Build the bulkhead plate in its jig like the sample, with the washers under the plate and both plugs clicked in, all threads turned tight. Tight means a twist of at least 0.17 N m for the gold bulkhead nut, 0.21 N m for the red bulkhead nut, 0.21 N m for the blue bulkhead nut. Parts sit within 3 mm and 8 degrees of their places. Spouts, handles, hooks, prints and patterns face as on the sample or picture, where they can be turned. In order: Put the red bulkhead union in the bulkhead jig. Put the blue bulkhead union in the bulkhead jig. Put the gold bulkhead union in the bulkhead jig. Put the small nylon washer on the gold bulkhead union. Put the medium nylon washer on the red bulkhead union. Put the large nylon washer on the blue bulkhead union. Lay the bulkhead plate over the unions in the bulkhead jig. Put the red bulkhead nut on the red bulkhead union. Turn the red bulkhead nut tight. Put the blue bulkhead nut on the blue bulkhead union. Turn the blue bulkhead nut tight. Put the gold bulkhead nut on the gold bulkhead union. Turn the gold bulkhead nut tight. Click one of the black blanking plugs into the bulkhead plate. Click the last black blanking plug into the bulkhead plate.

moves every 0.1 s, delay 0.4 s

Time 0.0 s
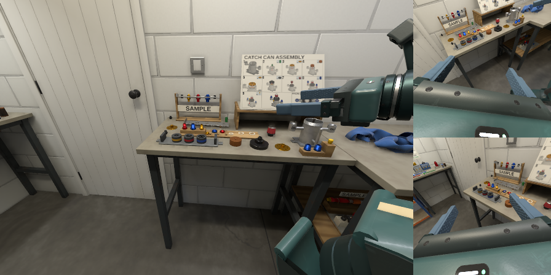C526 R548518335435522573573490568110e622564266 L438516288550539577571533437110e384562225 E464526

hold
R500498500 L500498500
R500494500e500494500 L500494500e500493500
R500487500e500487499 L500487500e500487500
R500481500e500481499 L500481500e500481500
R500476500e500477502 L500477500e500477501
R500474500e501475503 L500474500e500474502
R500476500e501477502 L500476500e500476501
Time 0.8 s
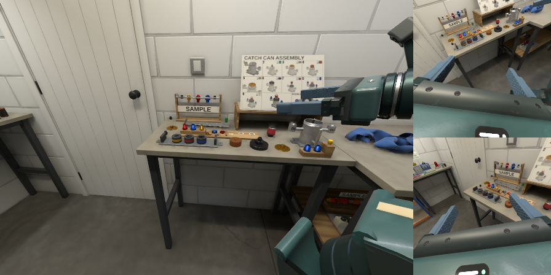C526 R548518335435522573573490568110e622565266 L438516288550539577571533437110e384563225 E464526

R500480500e500480500 L500480500e500480500
R500480500e500480500 L500480500e500480500
R500481500e500481499 L500481500e500481500
R500480500e500480500 L500480500e500480500
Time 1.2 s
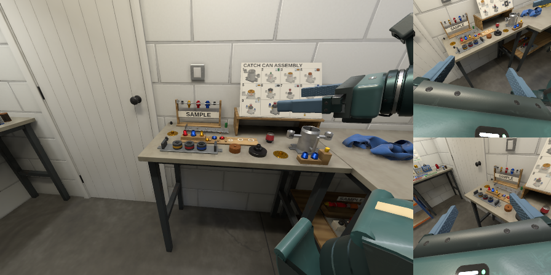C526 R548516335435522573573490568110e622564267 L438514288550539577571533437110e384562226 E464526

R500480500e500480500 L500480500e500480500
R500480500e500480500 L500480500e500480500
R500481500e500481500 L500481500e500481500
R500482500e500482499 L500482500e500482499
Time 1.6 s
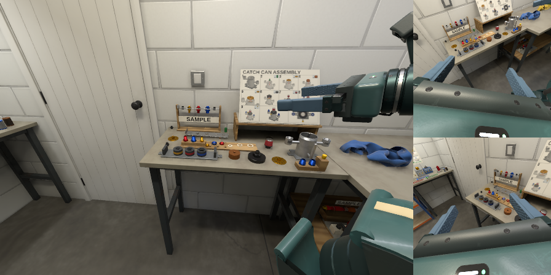C526 R548516335435522573573490568110e622564267 L438514288550539577571533437110e384562226 E464526

R500482500e500482499 L500482500e500482499
R500481500e500481500 L500481500e500481500
R500481500e500481500 L500481500e500481500
R500485500e499484498 L500485500e500485499
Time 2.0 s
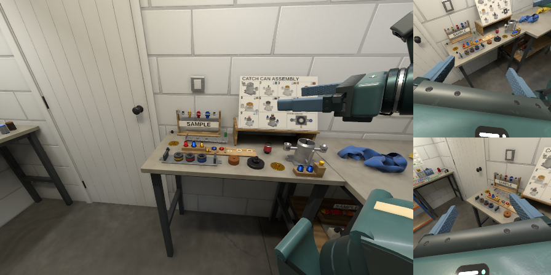C526 R548516335435522573573490568110e622564267 L438514288550539577571533437110e384562226 E464526

R500491500e498490495 L500491500e501491497
hold
L500500500
hold
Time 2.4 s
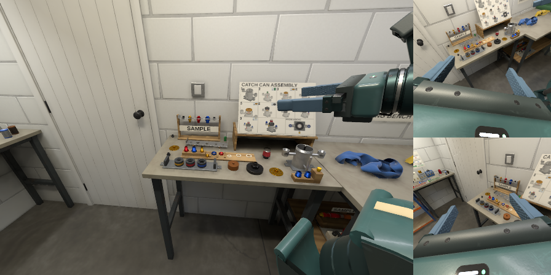C526 R548516335435522573573490568110e622564267 L438514288550539577571533437110e384562226 E464526

hold
hold
hold
L500501501499499500500
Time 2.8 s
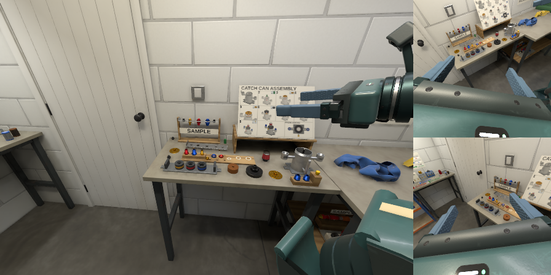C526 R548519335435522573573490568110e621565266 L438517288550539577571533437110e384563225 E464526

L500505502496497501500e497493497
L499510504493495501500e495490494
L498514505491492501500e493488490
L495518506488489501500e492483487
L491523506486486501500e492478484
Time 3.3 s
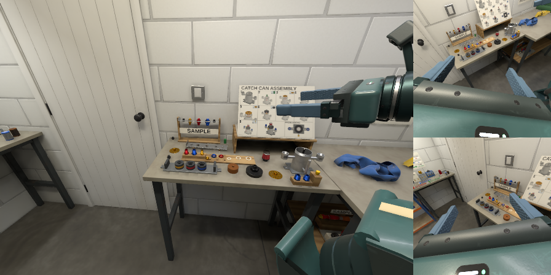C526 R548518335435522573573490568110e621565266 L438517289550540577571532438110e384563225 E464526

L485527505485483501500e492478481
L479530503485480500500e492478476
L473532500485477499500e493477473
Re500499500 L468532497485474498500e495477472
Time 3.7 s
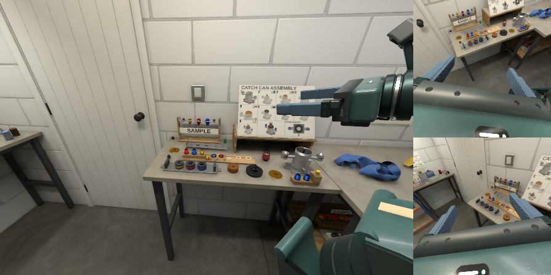C526 R548518335435522573573490568110e622564266 L436524291538553576579524444110e381557221 E464526

L463532493486472498500e497478473
L461530489488472497500e498480470
L459529485490472497500e499485469
L460527481492472496500e501488470
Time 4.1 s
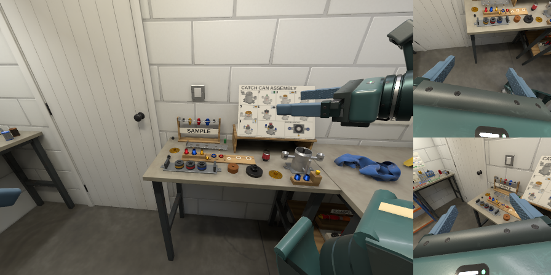C526 R548518335435522573573490568110e621564266 L426537292515569570594513467110e378547211 E464526

L462526479493473496500e502491472
L467522479494475496500e502492475
L472519481496479497500e503494480
L477516483497483497500e503496482
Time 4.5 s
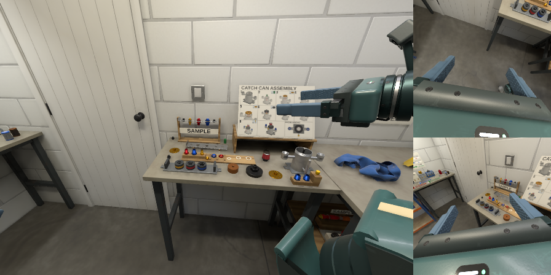C526 R548518335435522573573490568110e621564266 L409550287491580559600505507110e377539199 E464526

L483512486498486497500e503496487
L489507490499491498500e502499491
L494504495499496500500e501500496
hold
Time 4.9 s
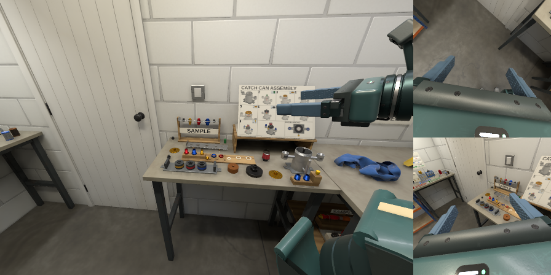C526 R548518335435522573573490568110e621564266 L395560278477585547591501541110e378536187 E464526

hold
L501499500500500500500
hold
L500500500
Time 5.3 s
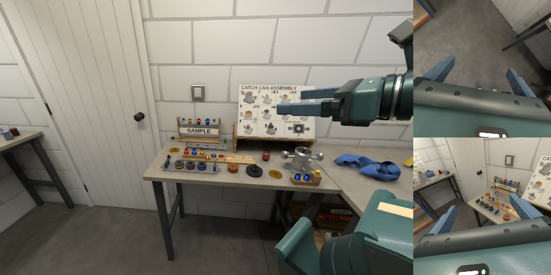C526 R548518335435522573573490568110e622564266 L391563274474587543586500551110e379535183 E464526

R498501501499500500500
R495503504497499500500
R491505507495498499500e501493515
R487507510494497498500e501491522
R482509512492497498500e501488527
R478513514489497497500e499484534
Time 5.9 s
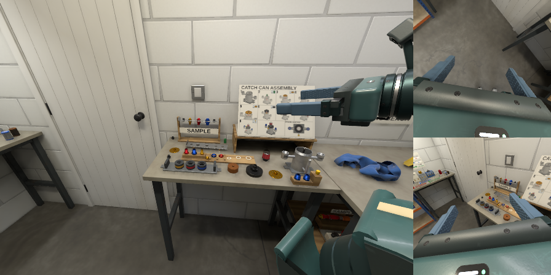C526 R548518335435523573573490568110e622564266 L391562275474587543586500551110e379535183 E464526

R474515515488497496500e496481539
R471518516487497495500e493481542
R467521515486498494500e489480546
R465524514486499493500e485479546
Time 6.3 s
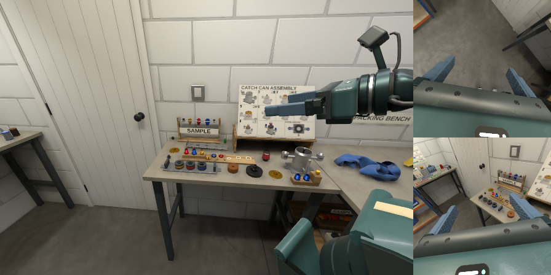C526 R542521339433531568570495571110e622560275 L391563274474587543586500551110e379535183 E464526

R463527513486499491500e482479546
R462529511487500490500e477479547
R462530508488501490500
R464530505489501489500
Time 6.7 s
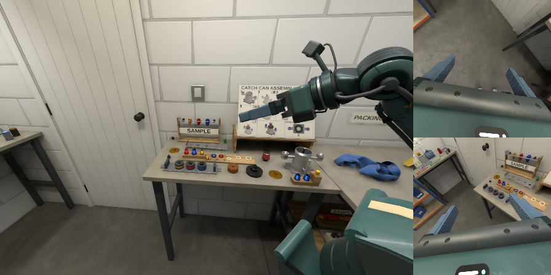C526 R530529346433548557567504574110e619552293 L391563275474587543586500551110e379535183 E464526

R466529503491502489500
R468528501493502489500e466486533
R472527498495502490500e469489527
R476523497496503491500e470491523
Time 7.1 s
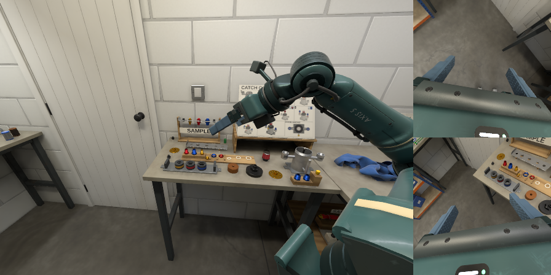C526 R513541350442567545568509573110e609543313 L391563275474587543586500551110e379535183 E464526

R479521497497502492500
R483517497498502494500
R487514497499501495500
R492509498500501497500
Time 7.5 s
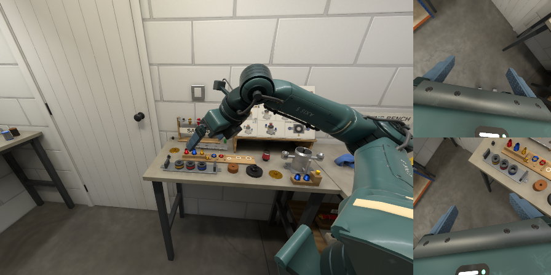C526 R500554351455581539571506570110e594537327 L391563275474587543586500551110e379535183 E464526

R496504499
hold
hold
hold
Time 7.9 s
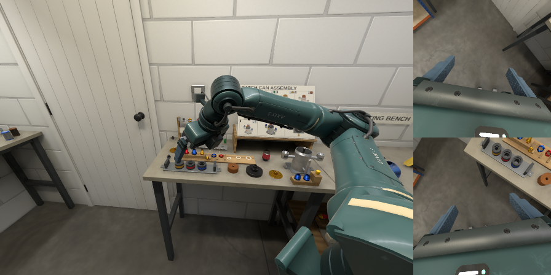C526 R492561349465586537573501568110e584535334 L391563274474587543586500551110e379535183 E464526

B503500496
B511500488
B522499476
R499502502499500499500 B533498465
B542497455
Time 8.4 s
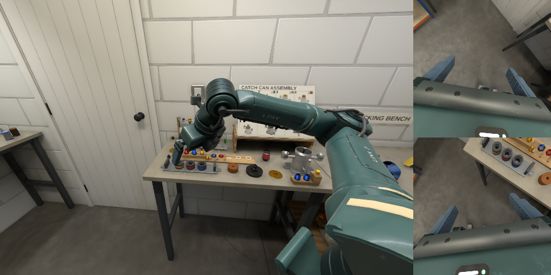C526 R491562349466586537574500567110e582535335 L391563275474587543586500551110e379535183 E464526

R499501501 B549496446
B555495439
B561494432
B565494429
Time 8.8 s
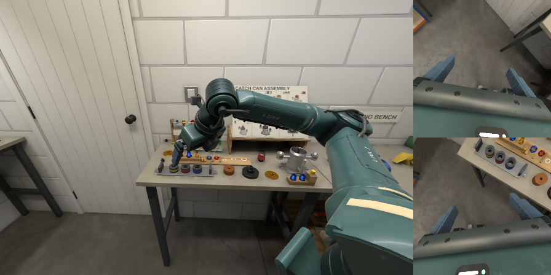C526 R491562349466586537574500567110e582535336 L391562275474586543586500551110e379535183 E464526

B567494427
B567494426
B565493427
B564493429
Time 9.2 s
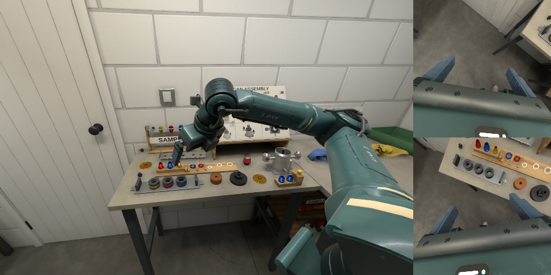C526 R491562349467587537574500567110e582535336 L391563275474587543586500551110e379535183 E464526

B559495435
B553496441
B546496449
B538497457
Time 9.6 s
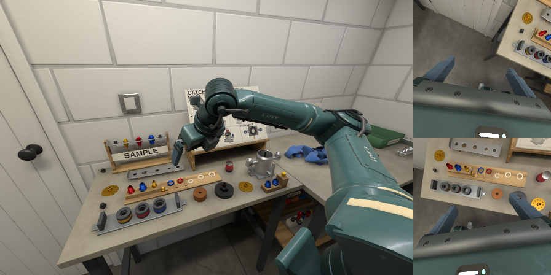C526 R491562349467587537574500567110e582535335 L391563275474587543586500551110e379535183 E464526

B529498468
B519499479
B508500491
hold
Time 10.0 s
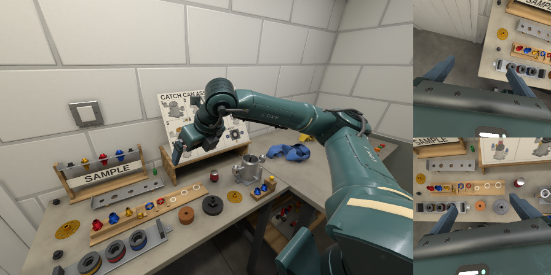C526 R491563349467587537574500567110e582535335 L391563275474587543586500551110e379535183 E464526

hold
hold
hold
hold
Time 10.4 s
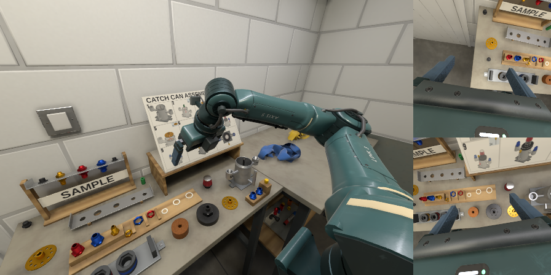C526 R491563349467587536574500567110e582535335 L391563274474587543586500551110e379535183 E464526

hold
E501500
E514508
E542523
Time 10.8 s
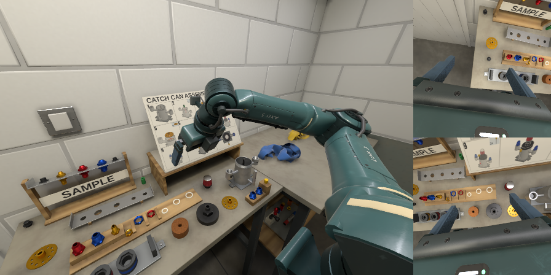C526 R491563349467587537574500567110e582535335 L391563274474587543586500551110e379535183 E464526

E575541
E601554
E610559
E600554
E571538
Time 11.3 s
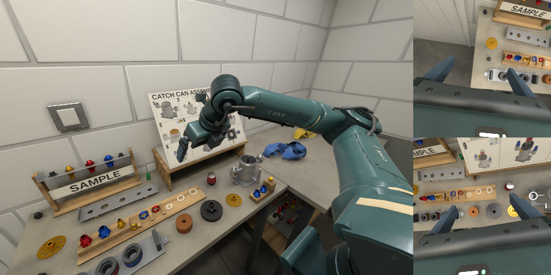C528 R498562350469587539578500563110e588534331 L394562281477587544589500546110e377534190 E467528

hold
hold
hold
hold
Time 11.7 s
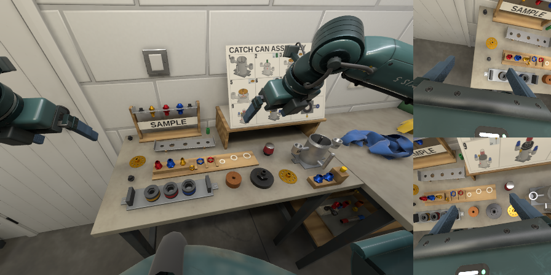C541 R549557343488587548597500524110e623529288 L426557324497587550600500505110e372529250 E492542

hold
hold
L501501500500500500460
L506504503500501500460
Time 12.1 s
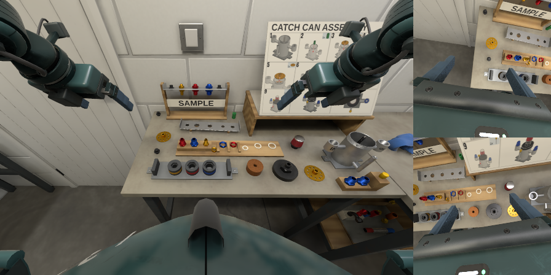C545 R564556337494587549599500511110e629528272 L440556335504587550600500491110e376528268 E500546

L513509506500501500460
L524517511499501500460
L532524515499502500460
L537528517500502500460
L538530517500502500500
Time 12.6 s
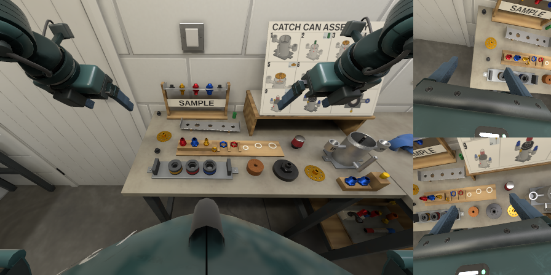C545 R564556336495587549599500511110e630528272 L442557336505586550600500490093e377528269 E500546

L539532517
L538534517500501500500e528508531
L536536516500501500500
L534538515500502500500
